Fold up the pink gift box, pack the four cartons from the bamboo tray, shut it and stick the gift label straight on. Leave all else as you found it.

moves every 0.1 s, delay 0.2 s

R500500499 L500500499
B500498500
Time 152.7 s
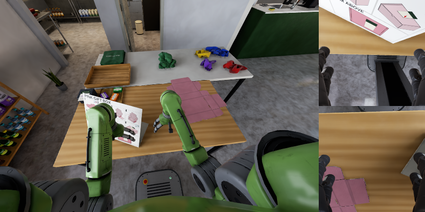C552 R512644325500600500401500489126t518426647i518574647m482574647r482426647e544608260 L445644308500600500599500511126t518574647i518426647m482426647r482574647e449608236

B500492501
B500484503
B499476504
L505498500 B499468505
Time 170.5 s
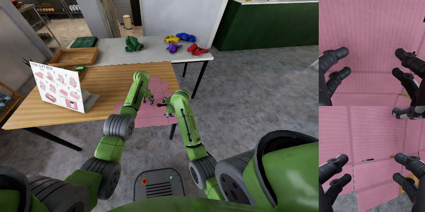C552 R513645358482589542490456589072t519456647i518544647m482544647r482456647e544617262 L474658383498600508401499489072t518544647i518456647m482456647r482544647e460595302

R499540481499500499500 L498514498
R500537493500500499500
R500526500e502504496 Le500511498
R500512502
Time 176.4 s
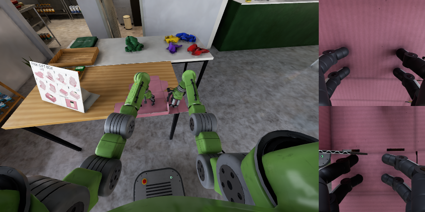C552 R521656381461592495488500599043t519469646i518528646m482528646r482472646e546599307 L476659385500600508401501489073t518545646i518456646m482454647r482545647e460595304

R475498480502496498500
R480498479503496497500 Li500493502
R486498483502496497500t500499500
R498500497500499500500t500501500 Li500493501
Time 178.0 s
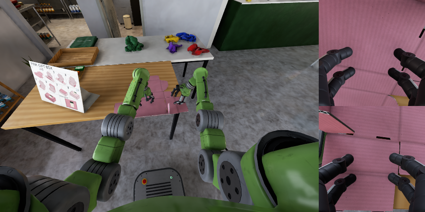C552 R532650386451587501476485596055t518464647i518535647m482535647r482465646e553597309 L475650380499600507406501465062t518541647i518462646m482464646r482536647e460591300

R500493504509488502500 L498499493499482499500
R501493503509488502500 L498499492500482499500
R501493503509488502500 L498499493500482499500
R500494504509488502500 L498499494499482499500
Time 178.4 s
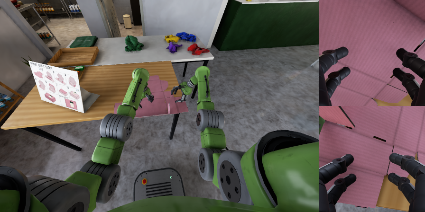C552 R533648389449586504459472587055t518464647i518535647m482535647r482465646e554598309 L474650378498600505419502441075t518546647i518455647m482455646r482545647e460589298

R500494505509488501500 L498499494499482499500
R500493505510488501500 L498499494499482499500
R500493504510488501500 L498499493499482499500
R501494504510488501500 L498498493499483499500
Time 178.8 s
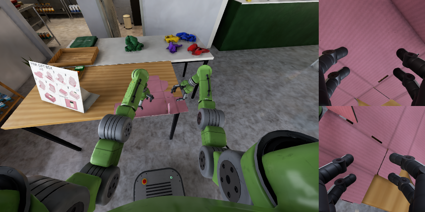C552 R533645391446584506445460573055t518464647i518535647m482535647r482465646e555598311 L473650376498600504438502422075t518546647i518454647m482455646r482545647e459588297

R500494505510488501500 L498498493500482499500
R499495506510489501500 L498499493500482499500
R499495507511490501500 L498500493499482499500
R499496507511490501500 L498499494499482499500
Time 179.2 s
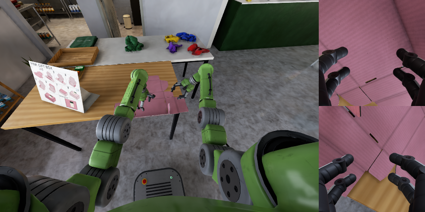C552 R534643394443582508434449556055t518464647i518535647m482535647r482465646e556598312 L473650373499600503461502408075t518546647i518454647m482455646r482545647e459586295

R498496508512490501500 L497499493499482499500
R498496509512490500500 L497499493499483499500
R498497509513491500500 L498500493499483499500
R497497509513492500500 L498509494500485500500
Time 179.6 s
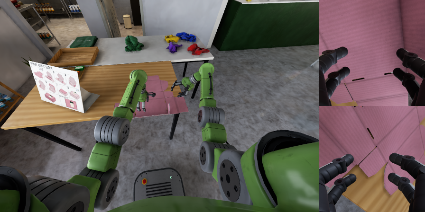C552 R533641397441580512428441536055t518464647i518535647m482535647r482465646e557599314 L472650371499600501487501401075t518546647i518454647m482455646r482545647e458586294

R497498509513492500500 L498519495500487500500
R497497510513491500500 L499523497
R498498510513491501500 L499520499500498499500
R498498510513492501500 L499516499
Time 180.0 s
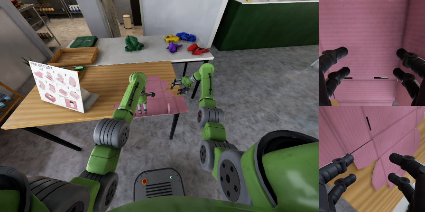C552 R532640402439577519424436514055t518464647i518535647m482535647r482465646e557601315 L471654369500600500510500401075t518546647i518454647m482455646r482545647e458588292

R498498509512492500500 L499510499
R498498505507495500500 L499507497
hold
Li500499500
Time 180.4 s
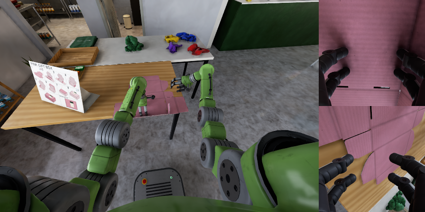C552 R532640407435572524424435492055t518464647i518535647m482535647r482465646e558602316 L471660369500600500512500401075t518546647i518455646m482455646r482546646e457590293

Lr500500501
hold
Lm500500501
R499499499
R499499498 Lr500500502
hold
Li500499501
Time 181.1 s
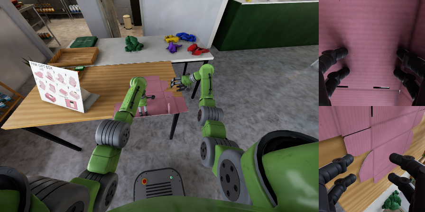C552 R531640408435572525425435490055t518464647i518535647m482535647r482465646e558602317 L471660369500600501512500401075t518546647i518454646m482454646r482546646e457590293

hold
Lm500499500
R498501500 L499506497503500500500
R498505501e500499501 L499506496507500501500e499518483
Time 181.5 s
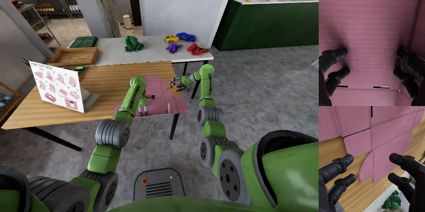C552 R531639408435572525425435490055t518464647i518535647m482535647r482465646e558602317 L471659369500600500512500401076t518546647i518454647m482454647r482546647e457590293

R498510502 L500505496510500501500i500500499
R498513502 L500505495512500501500
R497517503 L500505495512500501500
R496521503 L499506495511500501500m500501500
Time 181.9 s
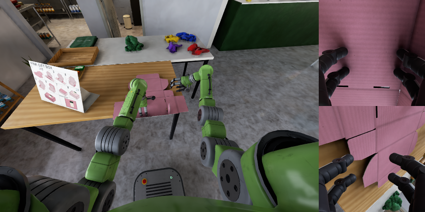C552 R531642409435572525425435490055t518464647i518535647m482535647r482465646e558602317 L471658369499599510512510401075t518546647i518454647m482454647r482546647e457594288

R492518502 L499506497509500501500m500501500
R487511500 L499506498506500500500
R484505499 L499506498504501500500i500500501
R483501498 Lm500501500
